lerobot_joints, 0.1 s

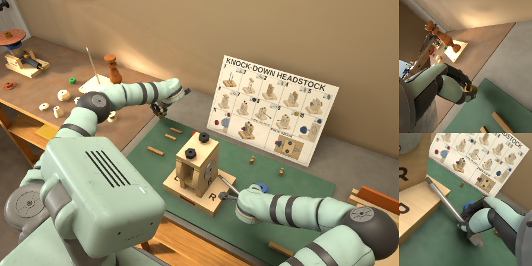R joints 104 58 -115 126 -162 62 -70, 471 -118 43, 2 24 -97, 100 -10 0, 7, tips 13 32 104, 18 53 106, 4 51 105. L joints 101 42 -116 53 -121 93 -95, 651 336 73, 0 0 -100, -18 -98 0, 15, tips 13 -25 105, 20 -53 105, 5 -52 105. Torso joints 241. Base. Camera -18 -257 908, 58 36 -74, 50 -87 -3
{"right_j1.pos": 104.3, "right_j2.pos": 58.4, "right_j3.pos": -114.6, "right_j4.pos": 125.6, "right_j5.pos": -162.5, "right_j6.pos": 62.1, "right_j7.pos": -69.6, "right_grip.pos": 8, "right_thumb_x.pos": 13.2, "right_thumb_y.pos": 32.2, "right_thumb_z.pos": 104.0, "right_index_x.pos": 18.3, "right_index_y.pos": 52.8, "right_index_z.pos": 106.0, "right_middle_x.pos": 3.7, "right_middle_y.pos": 50.5, "right_middle_z.pos": 105.5, "left_j1.pos": 101.3, "left_j2.pos": 42.1, "left_j3.pos": -115.5, "left_j4.pos": 53.4, "left_j5.pos": -120.5, "left_j6.pos": 93.1, "left_j7.pos": -94.7, "left_grip.pos": 19, "left_thumb_x.pos": 13.2, "left_thumb_y.pos": -24.9, "left_thumb_z.pos": 104.5, "left_index_x.pos": 19.8, "left_index_y.pos": -53.3, "left_index_z.pos": 105.0, "left_middle_x.pos": 5.1, "left_middle_y.pos": -51.6, "left_middle_z.pos": 105.3, "t1.pos": 240.9, "forward.pos": 0.0, "left.pos": 0.0, "turn_left.pos": 0.0}

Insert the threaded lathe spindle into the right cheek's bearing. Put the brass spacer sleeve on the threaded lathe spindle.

{"right_j1.pos": 104.3, "right_j2.pos": 58.4, "right_j3.pos": -114.6, "right_j4.pos": 125.6, "right_j5.pos": -162.4, "right_j6.pos": 62.1, "right_j7.pos": -69.6, "right_grip.pos": 0, "right_thumb_x.pos": 13.7, "right_thumb_y.pos": 44.5, "right_thumb_z.pos": 99.2, "right_index_x.pos": 17.6, "right_index_y.pos": 50.1, "right_index_z.pos": 105.0, "right_middle_x.pos": 3.9, "right_middle_y.pos": 44.2, "right_middle_z.pos": 102.6, "left_j1.pos": 101.4, "left_j2.pos": 42.2, "left_j3.pos": -115.5, "left_j4.pos": 53.4, "left_j5.pos": -120.5, "left_j6.pos": 93.1, "left_j7.pos": -94.7, "left_grip.pos": 0, "left_thumb_x.pos": 14.1, "left_thumb_y.pos": -35.0, "left_thumb_z.pos": 102.0, "left_index_x.pos": 19.4, "left_index_y.pos": -49.4, "left_index_z.pos": 103.6, "left_middle_x.pos": 5.0, "left_middle_y.pos": -46.7, "left_middle_z.pos": 102.8, "t1.pos": 240.9, "forward.pos": 0.0, "left.pos": 0.2, "turn_left.pos": 0.0}
